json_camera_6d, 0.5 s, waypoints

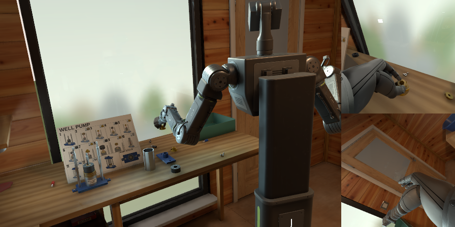R 758 -269 1531, -79 -22 57, 60 -10 79, 81, tips 13 -10 103, 18 89 104, 3 90 105, -11 90 102, -24 88 86. L -55 78 1669, 24 56 79, 96 0 -28, 6, tips 13 -26 104, 13 -52 105, 6 -38 53, -8 -34 48, -18 -34 44. Base. Camera 656, -8 -96 -26
{"right": {"position": [0.758, -0.269, 1.531], "rotation": [0.116, -0.971, -0.209, 0.602, -0.098, 0.792], "gripper": 0.081, "thumb": [0.013, -0.010, 0.103], "index": [0.018, 0.089, 0.104], "middle": [0.003, 0.090, 0.105], "ring": [-0.011, 0.090, 0.102], "little": [-0.024, 0.088, 0.086]}, "left": {"position": [-0.055, 0.078, 1.669], "rotation": [0.158, -0.827, 0.540, 0.959, -0.003, -0.285], "gripper": 0.006, "thumb": [0.013, -0.026, 0.104], "index": [0.013, -0.052, 0.105], "middle": [0.006, -0.038, 0.053], "ring": [-0.008, -0.034, 0.048], "little": [-0.018, -0.034, 0.044]}, "base": [0.000, 0.000, 0.000]}

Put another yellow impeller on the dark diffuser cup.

{"right": {"position": [0.758, -0.269, 1.531], "rotation": [0.115, -0.971, -0.209, 0.603, -0.099, 0.792], "gripper": 0.081, "thumb": [0.013, -0.010, 0.103], "index": [0.018, 0.089, 0.104], "middle": [0.003, 0.090, 0.105], "ring": [-0.011, 0.090, 0.102], "little": [-0.024, 0.088, 0.086]}, "left": {"position": [-0.162, 0.049, 1.490], "rotation": [-0.037, -0.820, 0.571, 0.996, -0.073, -0.041], "gripper": 0.000, "thumb": [0.013, -0.035, 0.101], "index": [0.014, -0.042, 0.102], "middle": [0.006, -0.038, 0.053], "ring": [-0.008, -0.034, 0.048], "little": [-0.018, -0.034, 0.044]}, "base": [0.000, 0.000, 0.000]}
